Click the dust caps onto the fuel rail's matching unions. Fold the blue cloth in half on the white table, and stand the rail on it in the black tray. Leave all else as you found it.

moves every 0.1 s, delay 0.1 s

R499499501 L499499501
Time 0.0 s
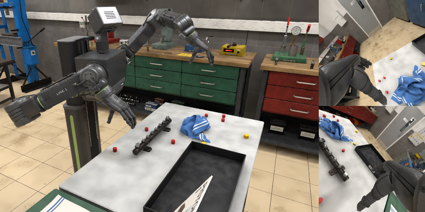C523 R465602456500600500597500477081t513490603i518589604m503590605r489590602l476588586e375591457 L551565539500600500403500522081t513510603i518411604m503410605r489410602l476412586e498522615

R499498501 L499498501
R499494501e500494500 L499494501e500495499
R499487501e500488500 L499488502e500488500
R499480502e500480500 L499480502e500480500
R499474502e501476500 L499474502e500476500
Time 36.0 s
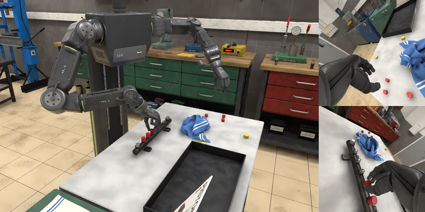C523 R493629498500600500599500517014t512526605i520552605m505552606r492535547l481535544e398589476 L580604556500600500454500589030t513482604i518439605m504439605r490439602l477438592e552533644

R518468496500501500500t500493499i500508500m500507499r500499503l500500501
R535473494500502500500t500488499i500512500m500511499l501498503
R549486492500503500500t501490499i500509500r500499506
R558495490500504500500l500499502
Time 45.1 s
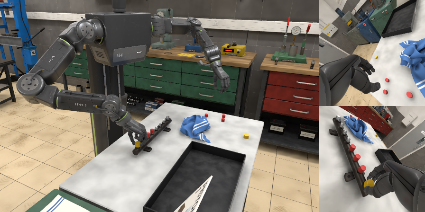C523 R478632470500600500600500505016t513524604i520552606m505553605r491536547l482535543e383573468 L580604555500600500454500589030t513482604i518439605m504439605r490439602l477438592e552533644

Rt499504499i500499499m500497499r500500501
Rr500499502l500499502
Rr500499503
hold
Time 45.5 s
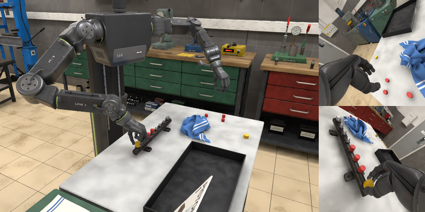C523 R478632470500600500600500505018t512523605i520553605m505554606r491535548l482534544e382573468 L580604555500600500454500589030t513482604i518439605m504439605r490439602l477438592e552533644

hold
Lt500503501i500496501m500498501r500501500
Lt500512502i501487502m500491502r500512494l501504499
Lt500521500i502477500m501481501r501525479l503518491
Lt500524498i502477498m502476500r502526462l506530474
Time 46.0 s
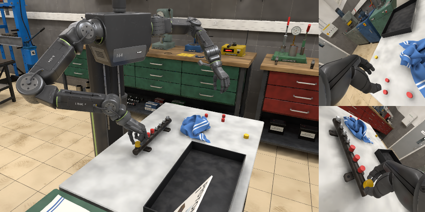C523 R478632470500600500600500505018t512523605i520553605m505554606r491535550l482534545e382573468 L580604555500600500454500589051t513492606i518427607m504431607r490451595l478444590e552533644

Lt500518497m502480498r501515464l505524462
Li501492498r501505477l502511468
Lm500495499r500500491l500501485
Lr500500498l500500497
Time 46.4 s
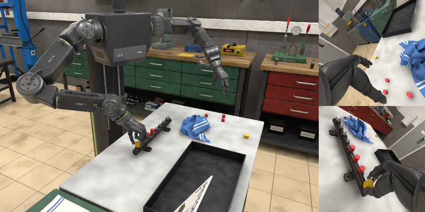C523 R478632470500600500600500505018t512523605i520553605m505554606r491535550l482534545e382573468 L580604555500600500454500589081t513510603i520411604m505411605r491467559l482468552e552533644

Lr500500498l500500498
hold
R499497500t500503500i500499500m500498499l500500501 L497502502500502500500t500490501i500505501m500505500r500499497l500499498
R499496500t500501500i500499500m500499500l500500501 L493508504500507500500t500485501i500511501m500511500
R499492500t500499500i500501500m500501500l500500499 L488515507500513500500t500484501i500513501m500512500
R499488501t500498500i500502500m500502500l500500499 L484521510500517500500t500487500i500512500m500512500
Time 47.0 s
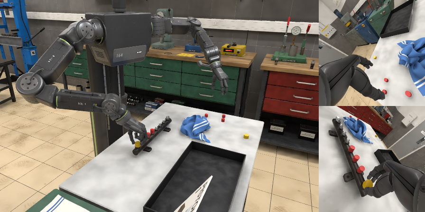C523 R478631470500600500600500504020t512522605i521554606m505555606r491535550l481534545e382572468 L578607556500600500460500592065t513497604i520421605m505420605r491466556l482467550e552533644

R498479500t500498500i500503500m500503500 L482524512500520500500t500486500i500512500m500512500
R495466497500501500500t500495500i500506500m500506500r500500502l500500501 L482527512500521500500t500492500i500511500m500512500
R489459488500505500500t500497500l501499502 L484529511500520500500t500493500i500512500m500512500
R480463476500511500500l501498503 L485534510500518500500t500496500i500505500m500505500
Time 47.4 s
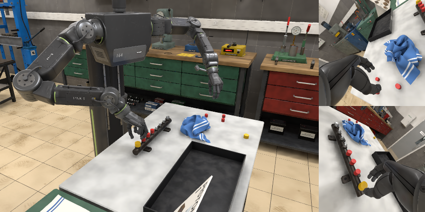C523 R477620469500600499600500503029t512518605i521559605m505560606r491535551l481534546e380567465 L572616560500600500484500599039t513485604i520435605m505434605r491466556l482467550e552533644

R471472466501517500500r500500502 L488537509500513500500i500505500m500505500
R464479459500521500500l501499502 L491537506500508500500t500497500m500502500
R462482456500522500500t501500500r500500502 L495529503t501487497i499508498m500507498r500500498l500500498
R461483455500522500500i499501500 L497517501t500499500i500502500m500501500r500500499l501500500
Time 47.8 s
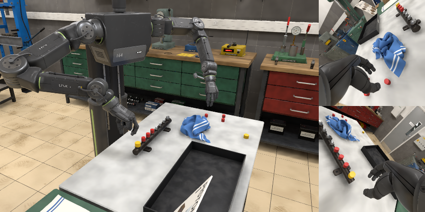C523 R466612456500600500598500480030t512518605i521560605m505561606r492535553l482532548e370550464 L569629563500600500496500600028t513480604i520440605m505439605r491466556l482467550e557534638

R462482455500521500500l500501501 Li500499500
R462482455500521500500r500500501 Lm500498501r500500501l500500501
R465483459499520500500 L500499501
R470486466499517500500r500499501l500500501
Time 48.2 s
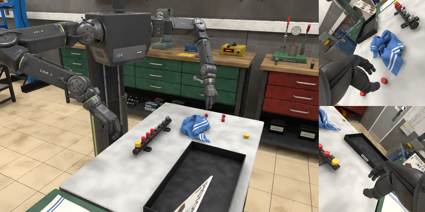C523 R453606440500600500590500456031t513518605i520561605m505561606r492535555l482533549e366528463 L569631563500600500496500600029t512481604i520440605m505439605r491466556l482467550e558534637

R478490476499512500500l500500501 Lt500501500
R487494487
R494497495500503501500
hold
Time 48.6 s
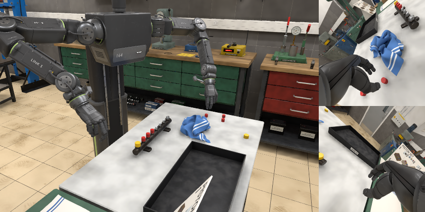C523 R447603434500600500584500446031t513518605i520561605m505561606r492534555l482533550e366520464 L569631563500600500496500600030t512482604i520439605m505439605r491466556l482467550e558534637

hold
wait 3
R500500501 L499499501
hold
hold
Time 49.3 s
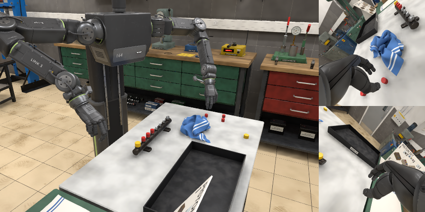C523 R447603434500600500584500446031t513518605i520561605m505561606r492534555l482533550e366520464 L569630563500600500496500600030t512482604i520439605m505439605r491466556l482467550e557534637

R499500501
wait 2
L499507501
L499516501
L498524500
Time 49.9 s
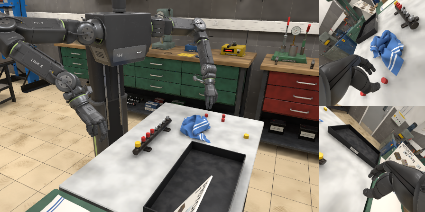C523 R447603434500600500584500446031t513518605i520561605m505561606r492534555l482533550e366520464 L569632563500600500496500600030t512482604i520439605m505439605r491466556l482467550e559535635

L498527500
L498525500
L498521501
L499513501
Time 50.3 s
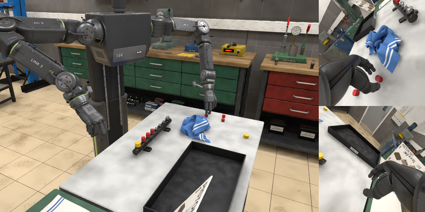C523 R447604434500600500584500446031t513518605i520561605m505561606r492534555l482533550e366520464 L569641563500600500496500600030t512482604i520439605m505439605r491466556l482467550e562538629

Le497510502
hold
hold
hold
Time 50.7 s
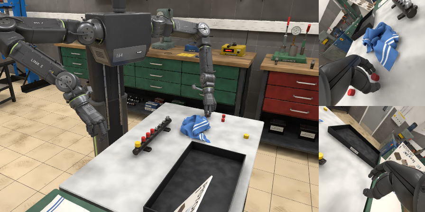C523 R447603434500600500584500446031t513518605i520561605m505561606r492534555l482533550e366520464 L568643563500600500496500600030t512482604i520439605m505439605r491466556l482467550e562540629

hold
Lt500497500i500502500m500503500
Lt500495500i500505500m500505500
hold
Lt500496500i500505500m500505500
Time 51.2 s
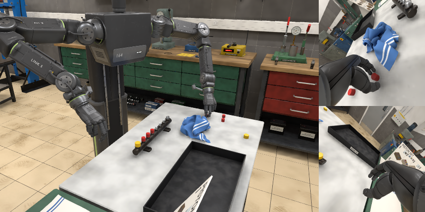C523 R447604434500600500584500446031t513518605i520561605m505561606r492534555l482533550e366520464 L568643563500600500496500600023t512478604i520443605m505443605r491466556l482467550e562540629

Lt500496500i500505500m500505500
Li500505500m500505500
Lt500496500i500505500m500505500
Lt500496500i500505500m500505500
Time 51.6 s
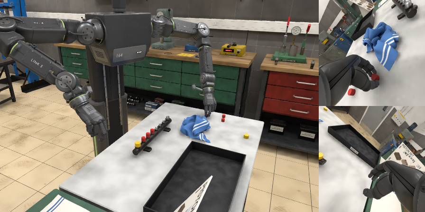C523 R447603434500600500584500446031t513518605i520561605m505561606r492534555l482533550e366520464 L568643563500600500496500600014t513475605i520448605m505448605r491466556l482467550e562540629

Lt500499500i500502500m500501500
Lt501495499i499502499m500502499r500500499l501500499
Lt501490497i499503498m500503498r500500497l501500498
hold
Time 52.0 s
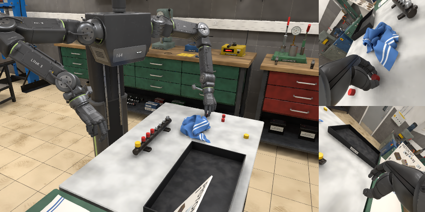C523 R447603434500600500584500446031t513518605i520561605m505561606r492534555l482533550e366520464 L568643563500600500496500600012t513474605i520450605m505450605r491466555l482467549e562540629

L499497500t501490497i499505499m500505498l501500498
L499485500r500500498l501500498
L499470500r500500498
L498454500i499506498r500500498l500500498
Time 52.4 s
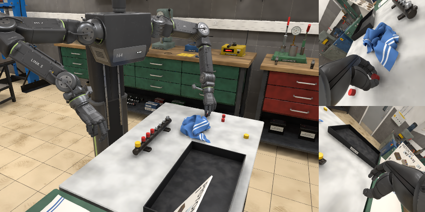C523 R447604434500600500584500446031t513518605i520561605m505561606r492534555l482533550e366520464 L569639563500600500496500600012t513473604i520449606m505450605r492466552l483467547e560538632

L495446498500501500500
L487451493500506500500r500500498l500500498
L479464487500511500500
L470480481500517500500
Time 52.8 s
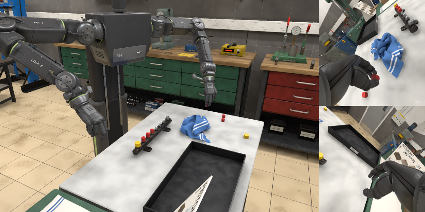C523 R447603434500600500584500446031t513518605i520561605m505561606r492534555l482533550e366520464 L565622561500600500501500600012t513474604i520450605m505450605r492467550l482467545e555533641

L465491478500520500500r500499498l500499499
L462497476500522501500
L461499476500522501500
L460499475499522501500
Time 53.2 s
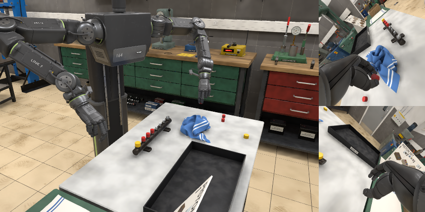C523 R447604434500600500584500446031t513518605i520561605m505561606r492534555l482533550e366520464 L554620554500600500523499597012t513474604i520450605m505450605r492466548l482466544e558535636

L459500476499522500500t500490497r500499499l500499499
L459500476500522500500
L460500476500522500500
L460499475500522501500e518509461
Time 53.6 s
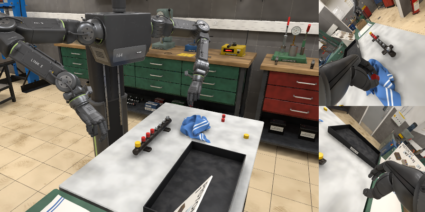C523 R447603434500600500584500446031t513518605i520561605m505561606r492534555l482533550e366520464 L540620545501600500548499588011t512474604i520450605m505450605r492465548l482465543e564539625

L461499475499522501500e517508457
L461499475500522500500
L460499476500522500500
L460499476500522500500
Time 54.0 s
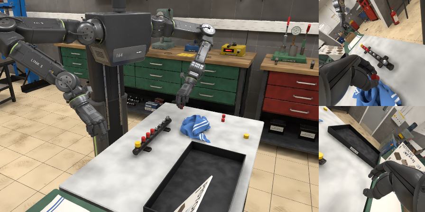C523 R447604434500600500584500446031t513518605i520561605m505561606r492534555l482533550e366520464 L526620536500600500570500571011t512474604i520450605m505450605r492465547l482465543e569542609

L460500476499522500500
L463502477499521500500
L467505480500520500500
L476512486500514501500e498511462
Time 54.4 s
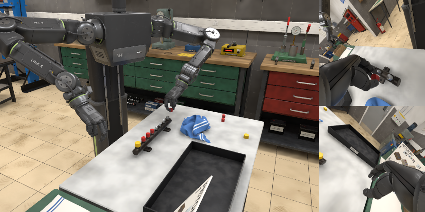C523 R447604434500600500584500446031t513518605i520561605m505561606r492534555l482533550e366520464 L513621528501600500586499550011t512474604i520450605m505450605r492465547l482465543e571546591

L485517492e497510475
L493515498
hold
hold
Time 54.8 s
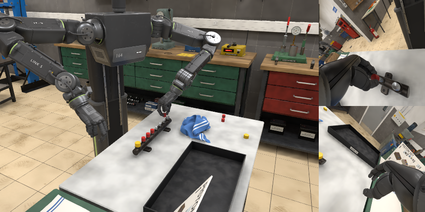C523 R447604434500600500584500446031t513518605i520561605m505561606r492534555l482533550e366520464 L507626525500600500591500542011t512474604i520450605m505450605r492465547l482465543e570549585

hold
Lt502490498i500504499r499499499
L499500500
L499503499
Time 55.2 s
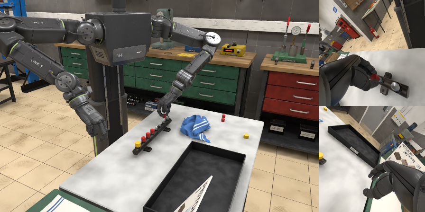C523 R447604434500600500584500446031t513518605i520561605m505561606r492534555l482533550e366520464 L507626525500600500591500542012t513474605i520450606m505450605r491464547l482465543e570549585

L498507498
L498509499
L499509500
L500508501
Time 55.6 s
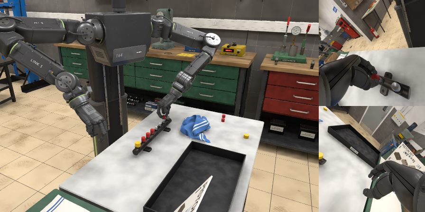C523 R447604434500600500584500446031t513518605i520561605m505561606r492534555l482533550e366520464 L507629524500600500591500542011t513474605i521450606m505450605r491464547l482465543e569551583

L500507501
hold
hold
hold
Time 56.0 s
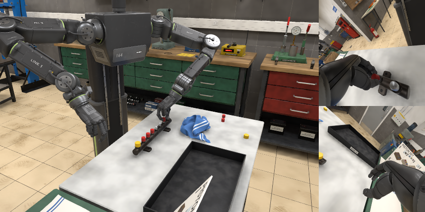C523 R447604434500600500584500446031t513518605i520561605m505561606r492534555l482533550e366520464 L507631524500600500591500542011t513474605i521450606m505450605r491464547l482465543e569552583

L500504501t500488496i498506498m499506498
L500507501t501481493i498509497m499509496r500500501
L500510501t502478491i498511496m499510495
L499510501t502478491i498512496m500511495
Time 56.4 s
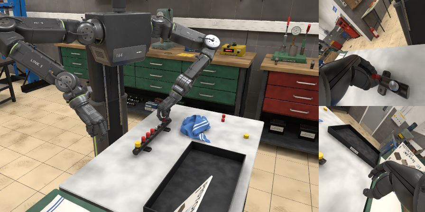C523 R447604434500600500584500446031t513518605i520561605m505561606r492534555l482533550e366520464 L507632524500600500591500542010t513473605i520450606m505451605r491464547l482465543e568553583

L499508501r500500499
Lm500509497
hold
Lt504478492m500506498
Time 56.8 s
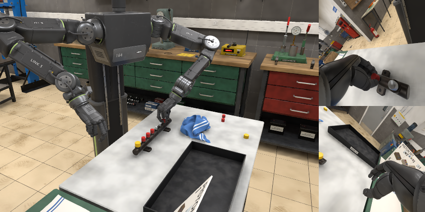C523 R447604434500600500584500446031t513518605i520561605m505561606r492534555l482533550e366520464 L507633524500600500591500542008t511473604i521451605m505454604r491464547l482465543e568554583

hold
Lt505481493i497510496m500503498
L499501502t504485495i498508497m500501499r500499500
L499498502t504487496i498507497m500499500
L499495502t504489497i499506498
